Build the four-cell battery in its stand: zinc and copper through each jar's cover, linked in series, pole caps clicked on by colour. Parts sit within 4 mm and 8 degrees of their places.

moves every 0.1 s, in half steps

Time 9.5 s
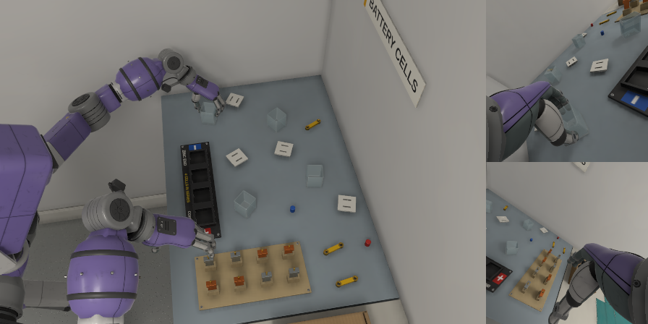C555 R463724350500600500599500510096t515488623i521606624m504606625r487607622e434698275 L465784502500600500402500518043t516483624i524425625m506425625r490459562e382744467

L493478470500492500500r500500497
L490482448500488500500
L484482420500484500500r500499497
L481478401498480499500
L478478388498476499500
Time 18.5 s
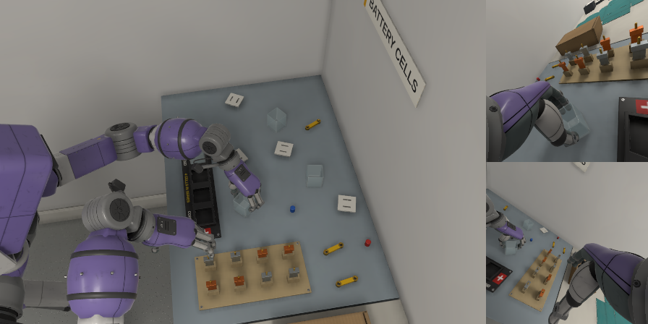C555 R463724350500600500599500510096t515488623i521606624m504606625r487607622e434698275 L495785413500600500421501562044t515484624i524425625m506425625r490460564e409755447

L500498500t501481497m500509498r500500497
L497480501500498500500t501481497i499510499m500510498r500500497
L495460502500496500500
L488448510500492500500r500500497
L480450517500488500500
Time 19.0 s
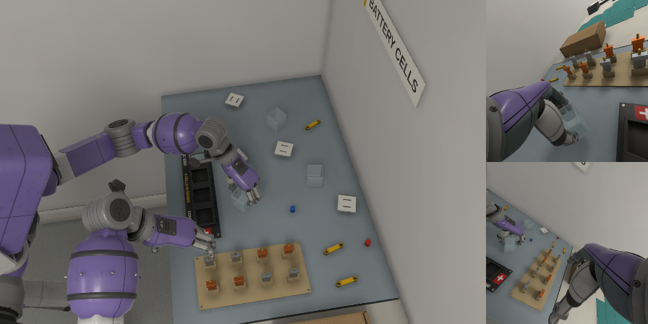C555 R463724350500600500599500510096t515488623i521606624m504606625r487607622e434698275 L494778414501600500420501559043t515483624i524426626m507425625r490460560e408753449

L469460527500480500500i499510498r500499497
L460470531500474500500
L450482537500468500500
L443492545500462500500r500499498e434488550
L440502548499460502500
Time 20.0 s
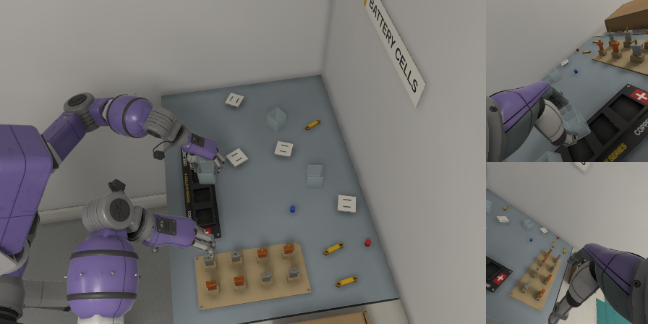C555 R463724350500600500599500511096t515488623i521606624m504606625r487607622e434698275 L468773434501600500400501503043t515484624i524426626m506426625r490457555e378746468

L454508537499470502500
L465508529500476500500
L478512516500486500500
L490518506
L496516503
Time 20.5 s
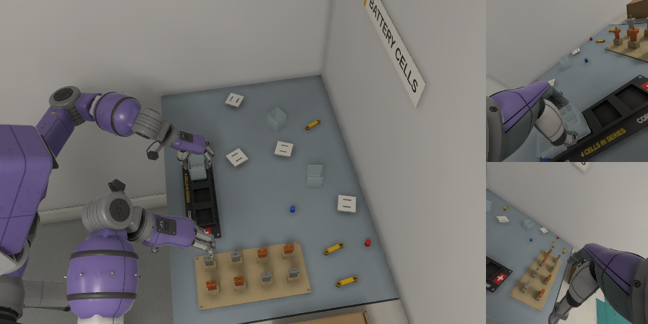C555 R463724350500600500599500510096t515488623i521606624m504606625r487607622e434698275 L460776440501600500401501485043t515484624i524426626m506426625r490457555e368742471

L500508500501500503500
hold
L501500498500500500500
L500500500
hold
hold
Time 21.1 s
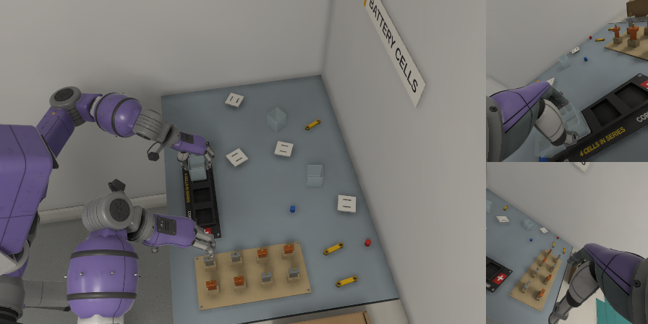C555 R463724350500600500599500510096t515488623i521606624m504606625r487607622e434698275 L460777440500600500401500485043t515484624i524426626m506426625r490457555e369742471

L502502501499498497500
L504506502497498496500
L502510501
L502510501
L500508500
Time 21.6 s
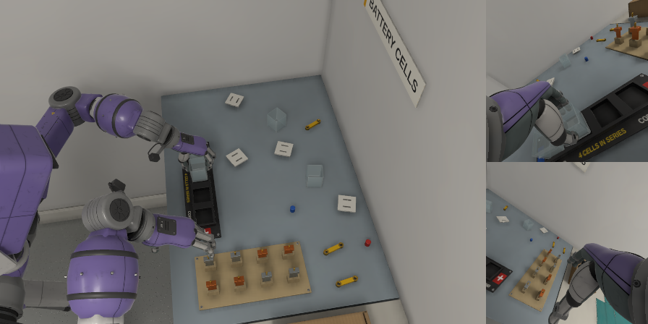C555 R463724350500600500599500510096t515488623i521606624m504606625r487607622e434698275 L460779441502600499401502484043t515484624i524426626m506426625r490457555e368742471

L500508500
L500508500
L500508500
L500508500
L500510500
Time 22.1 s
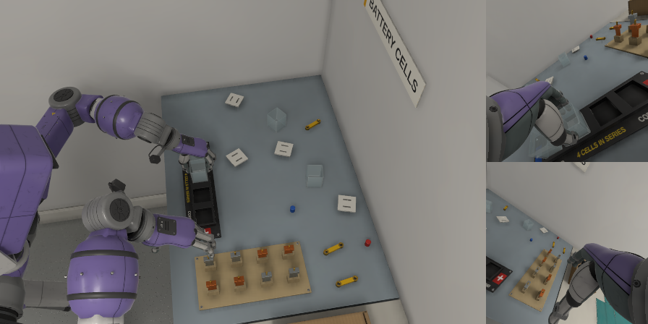C555 R463724350500600500599500510096t515488623i521606624m504606625r487607622e434698275 L460781441502600499401502485043t515484624i524426626m506426625r490457555e368742471

L500512500
L500512500
hold
hold
hold
L500502500t500488498i500506499m500505499
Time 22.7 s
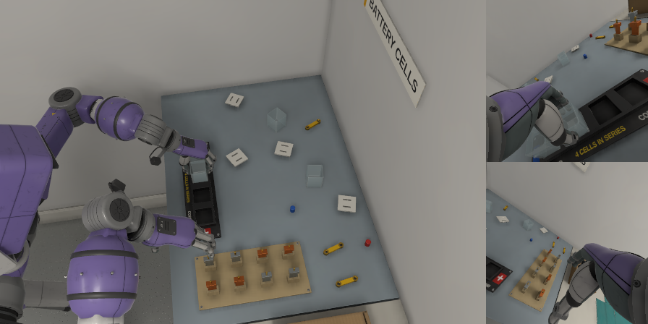C555 R463724350500600500599500510096t515488623i521606624m504606625r487607622e434698275 L460783441502600499401502484043t515484624i523426626m506426625r490457555e367743471

Lt500498500i500501500m500501500
Lt500501500i500499500m500499500
Lt500501500i500499500m500499500
Lt500502500i500498500m500498500
Lt500502500i500498500m500498500
Lt500505500i500494500m500495500r500501503
Lt500502500r500501505
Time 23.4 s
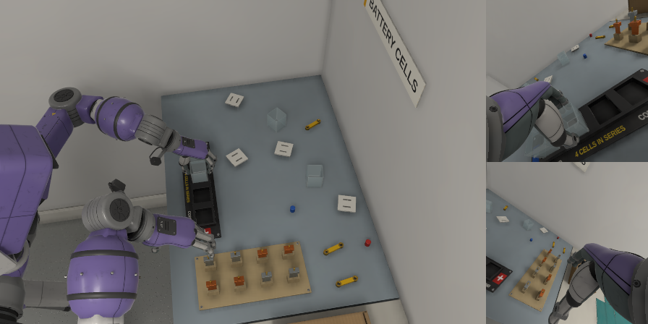C555 R463724350500600500599500510096t515488623i521606624m504606625r487607622e434698275 L460783441502600499401502484051t515488624i524422626m506422625r490457556e367743471

Lr500501505
Lr500501506
L500492500r500501505
L500476500r500501504
L501460498t500504500i500496500m500495500
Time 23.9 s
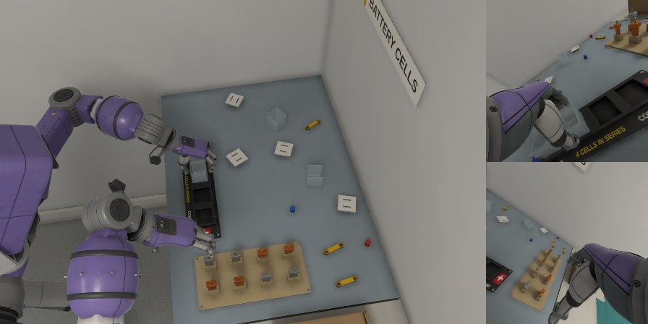C555 R463724350500600500599500510096t515488623i521606624m504606625r487607622e434698275 L460781441502600499401502484055t515489624i524418626m506419625r490459565e368743471

L504456496500496500500r500500501
L506464492500488500500r500500501
L510478485500478500500
L514488476502472501500
L517494471501466503500e559520481
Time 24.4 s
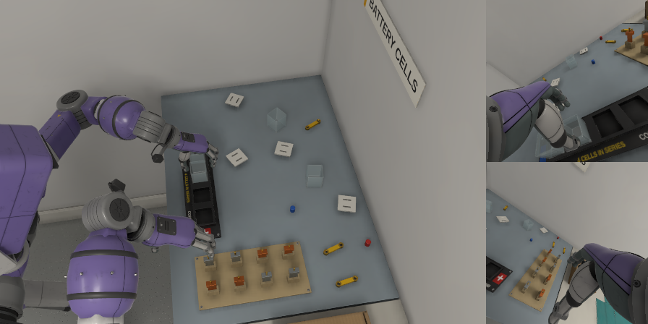C555 R463724350500600500599500510096t515488623i521606624m504606625r487607622e434698275 L462773438502600499404502471063t515492624i524414626m506414625r490460566e375745469

L518496469501462503500
L520496470500460500500
L519496471500462500500
L515498474502468501500
L513502480502476501500
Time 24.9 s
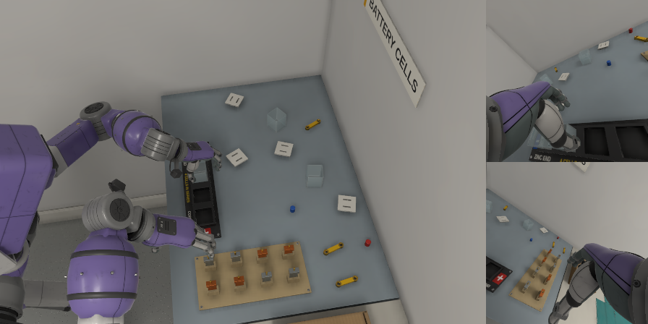C555 R463724350500600500599500510096t515488623i521606624m504606625r487607622e434698275 L466772431501600500417501444063t515492624i524414626m506414625r490460566e391750462

L509512487502484501500
L504516493
hold
L500502500500500500500
hold
hold
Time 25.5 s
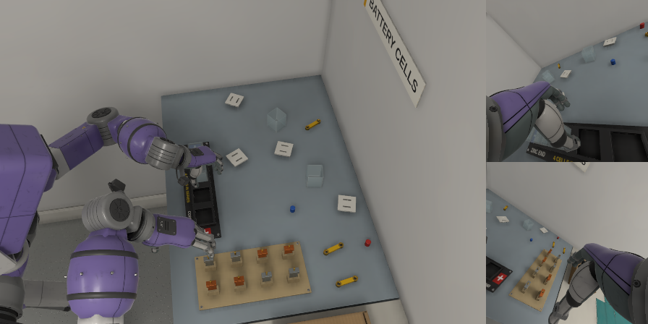C555 R463724350500600500599500510096t515488623i521606624m504606625r487607622e434698275 L468774428501600501423501436063t515492624i524414626m506414625r490460566e395752459

R500498500
R500492500 L500492500
R498482499e501492503 L500482500e501498494
R498472499e501484503 L500472500e499492488
R498462499e498472504 L500464500e497482487
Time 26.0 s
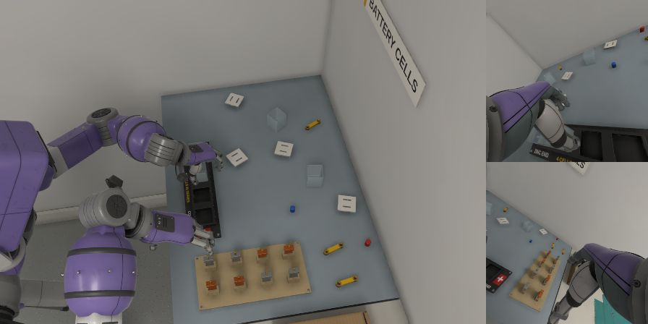C555 R463720350500600500599500511096t515488623i521606624m504606625r487607622e434696276 L468770428501600500423501436063t515492624i524414626m506414625r490460566e395751458

R499458502e496464504 L498458499e499474488
R499448502e495460506 L500448500e501470489
R500444500501500498500e495458506 L500444500e504468488
R500450500e494460504 L500450500e501466489
R500454500e495458502 L500452500e500464491
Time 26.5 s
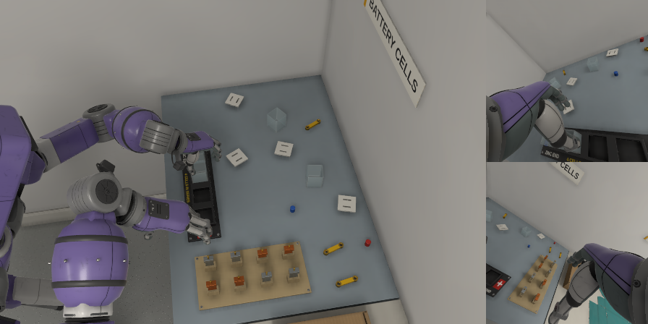C555 R463708350501600500599499510096t515488623i521606624m504606625r487607622e432686277 L468758428501600500423501436063t515492624i524414626m506414625r490460566e395743455

R500454500e495456502 L500454500e499462493
R501454498e495456502 L500454500e499464493
R500454500e495458502 L500454500e499464493
R500454500e494456504 L500454500e499464493
R500452500e494456504 L500452500e499462493
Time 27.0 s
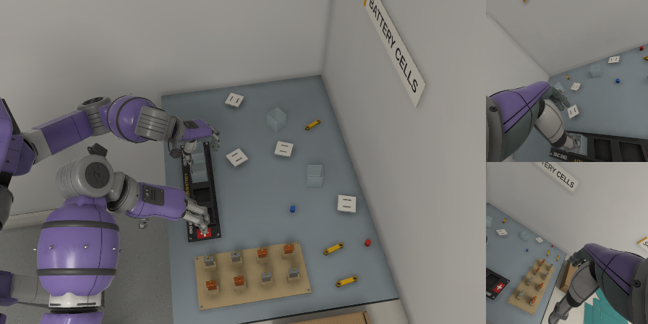C555 R463694350501600500599499510096t515488623i521606624m504606625r487607622e431675277 L468745428501600500423501436063t515492624i524414626m506414625r490460566e395733453

R500456500e495458502 L500454500499500497500e498462495
R500456500e493458501 L500456500e498462495
R500460500e493460501 L500462500500500500500e499466493
R500458500e493460501 L500458500e500464491
R500456500e493458501 L500456500e500462491
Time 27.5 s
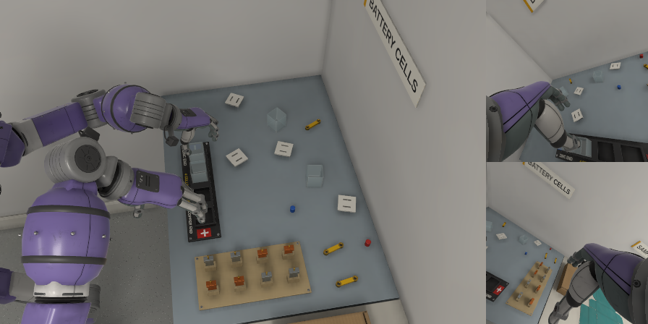C555 R463683350501600500599499510096t515488623i521606624m504606625r487607622e429664278 L468733428501600500423501436063t515492624i524414626m506414625r490460566e395724451

R498456499e493456501 L500456500e497460492
R497458501e491456500 L500456500e495458493
R500454500499500497500e490452502 L500454500e496456491
R500454500e488452501 L500454500e494456490
R500452500e487450500 L500454500501500498500e492456489
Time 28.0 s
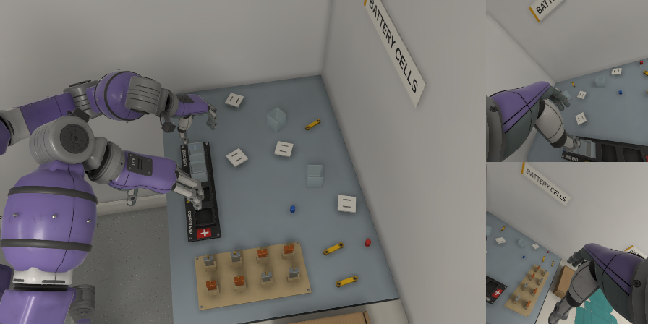C555 R463671350502600500599498510096t515488623i521606624m504606625r487607622e426652278 L468721428502600500423501436063t515492624i524414626m506414625r490460566e394713449

R500452500e484450501 L500452500e492454489
R500456500e484452501 L500456500e493456487
R500462500e484456501 L500462500e491460487
R500464500e482458500 L500464500e488460483
R502474501499500502500e480460499 L500474500499500502500e485462481
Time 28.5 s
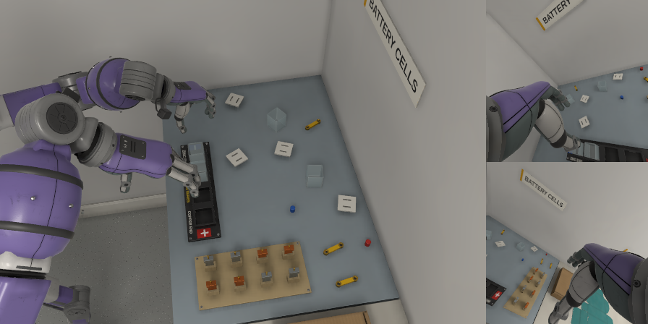C555 R463660350502600500599498510096t515488623i521606624m504606625r487607622e422640278 L468711428502600500423502436063t515492624i524414626m506414625r490460566e392702446

R503484499501500503500e484470501 L500486500e487472482
R504496500501500503500e491488500 L500498500501500503500e492490485
R504506500 L501508498e498506490
hold
hold
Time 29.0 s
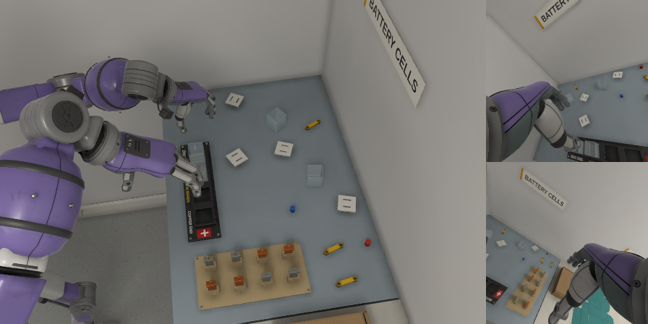C555 R464661350500600500599500511096t515488623i521606624m504606625r487607622e421637278 L468711428500600501423500436063t515492624i524414626m506414625r490460566e390700442

hold
R498496499
B501501500
B506504501
B514510501
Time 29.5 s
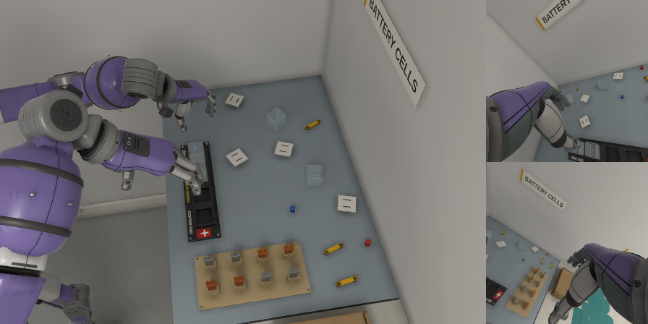C555 R464660351501600500599499511096t515488623i521606624m504606625r487607622e421637279 L469710429501600501423501436063t515492624i524414626m506414625r490460566e390699443

B523516502
B531522502
B537526503
B543530503
L499498502 B548534504
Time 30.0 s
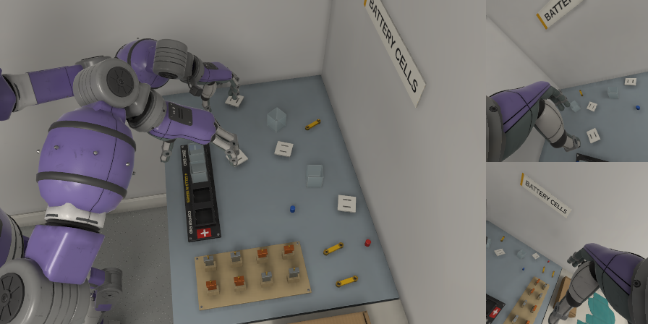C555 R481660367501600500599499512096t515488623i521606624m504606625r487607622e437637293 L485710445501600501424501435063t515492624i524414626m506414625r490460566e404699457

B551536504
B553538505
B555539505
B555539504
L502500501 B553537504
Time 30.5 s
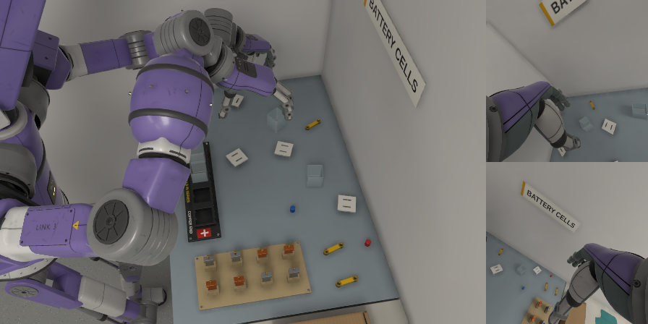C555 R506660392500600500599500513096t515488623i521606624m504606625r487607622e462637317 L509711471500600500425501434063t515492624i524414626m506414625r490460566e428699480

B551536504
B547533504
B541529503
B535525503
B528520502
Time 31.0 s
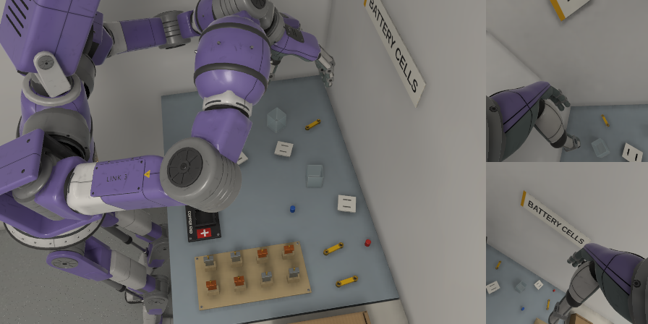C555 R526660412500600500599500514096t515488623i521606624m504606625r487607622e484637337 L527711490500600500426501433063t515492624i524414626m506414625r490460566e447699500

B520514502
B512508501
L497496496500500500500
hold
hold
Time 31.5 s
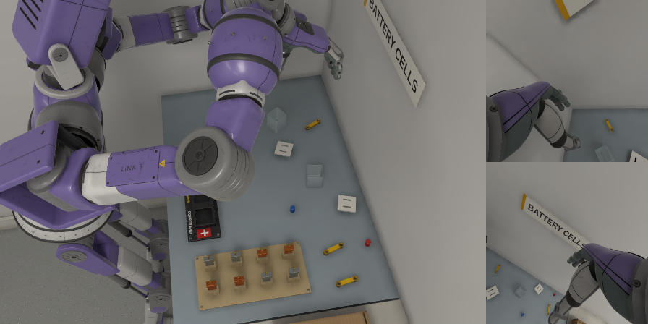C555 R529660415500600500599500515096t515488623i521606624m504606625r487607622e489637342 L530710494500600500426500433063t515492624i524414626m506414625r490460566e452699505

L498500499
hold
hold
hold
hold
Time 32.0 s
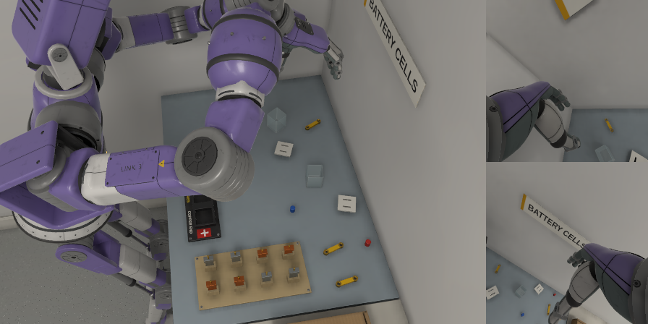C555 R529660416500600500599500515096t515488623i521606624m504606625r487607622e489637342 L530711494500600500426501433063t515492624i524414626m506414625r490460566e452699505

L498502495
L497510487
L495528479
L492550476
L488578476500502500500
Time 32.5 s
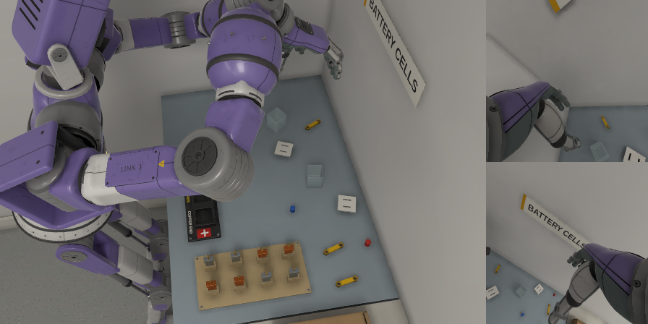C555 R529660416500600500599500515096t515488623i521606624m504606625r487607622e489637342 L529718490500600500426501433063t515492624i524414626m506414625r490460566e451702504

L484600478
L481610488
L479614496
R500500500 L479614510e450534506
L481616520e451528509
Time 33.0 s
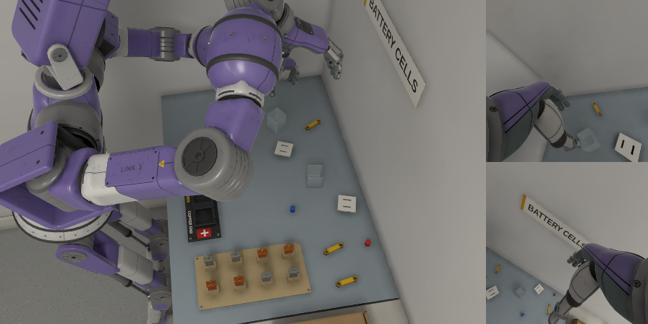C555 R529660416501600500599499515096t515488623i521606624m504606625r487607622e489637342 L524746488500600500425500433063t515492624i524414626m506414625r490460566e440714503

L484614523500502500500
L486612522
L492602516
L495588511
L497564505
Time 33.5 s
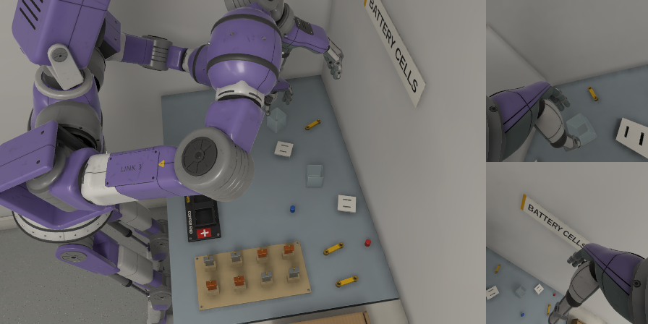C555 R529660416501600500599499515096t515488623i521606624m504606625r487607622e489637342 L522772493500600500425500434063t515492624i524414626m506414625r490460566e432721502

L499540502
L501518498
hold
hold
L500516500
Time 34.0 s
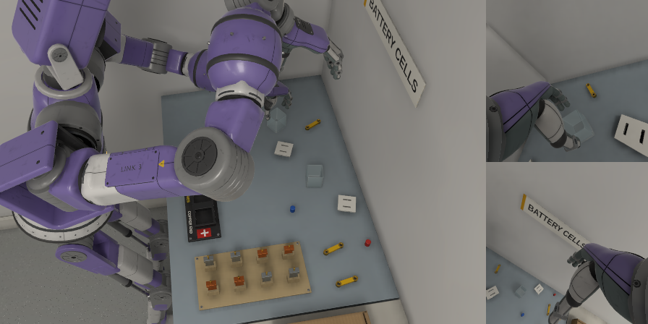C555 R529660416501600500599499515096t515488623i521606624m504606625r487607622e489637342 L522776493500600500425500434063t515492624i524414626m506414625r490460566e431722500

L500532500
L498536499
L498530499
L498526499
L500522500
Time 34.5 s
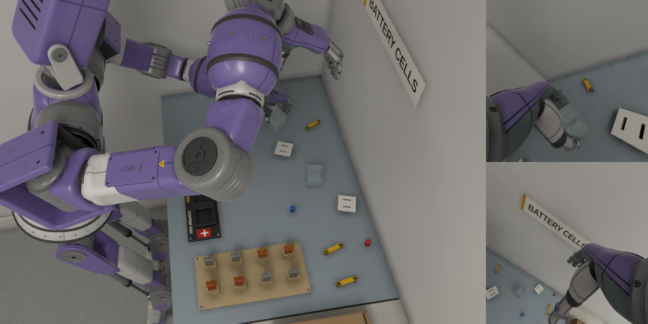C555 R529660416500600500599499515096t515488623i521606624m504606625r487607622e489637342 L522783493500600500425500434063t515492624i524414626m506414625r490460566e431724498

L500512500
L500504500
hold
Lt500497500i500502500m500503500
Lt500495500i500504500m500505500
Lt500495500m500505500
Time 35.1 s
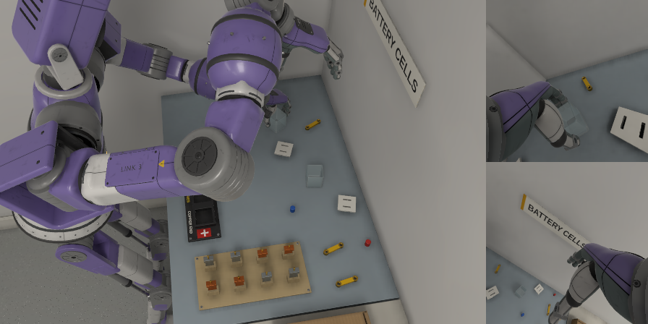C555 R529660416500600500599499515096t515488623i521606624m504606625r487607622e489637342 L522785493500600500425500434057t515489624i524417626m506417625r490460566e431725497

Lt500495500i500504500m500505500
Lt500496500i500505500m500505500
Lt500496500i500505500m500505500
Lt500496500i500505500m500505500
Lt500496500i500506500m500505500
Lt500501500i500506500m500500499
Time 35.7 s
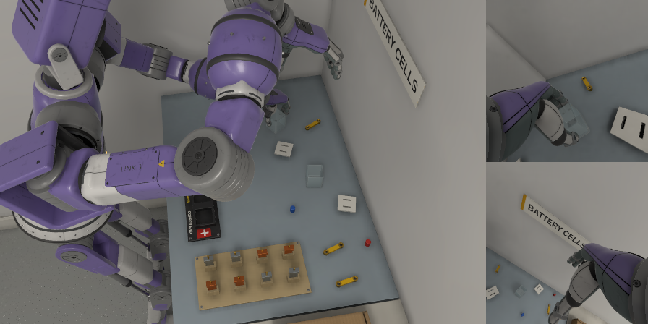C555 R529660416500600500599499515096t515488623i521606624m504606625r487607622e489637342 L522785493500600500425500434046t515485625i524424626m506424626r490460566e431725497

Lt500495499i500502499m500502499
Lt501487498i499504499m500505498r500500498
Lt502479496i499507498m500509498r500500497
L500496500i499509499
L498478499t501481497i499510499m500510498r500500497e501490512
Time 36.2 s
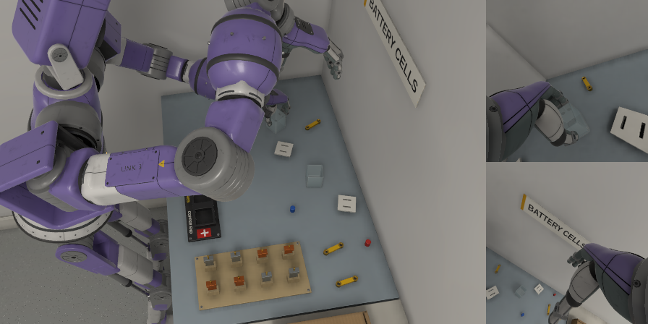C555 R529660416500600500599500515096t515488623i521606624m504606625r487607622e489637342 L522785493500600500425500434043t515483624i524425625m506425625r490460564e431725497

L496458496r500500497e499484520
L490444488500502500500i499510498
L480444474497506501500r500500497
L466448460499510502500
L454454445500514500500
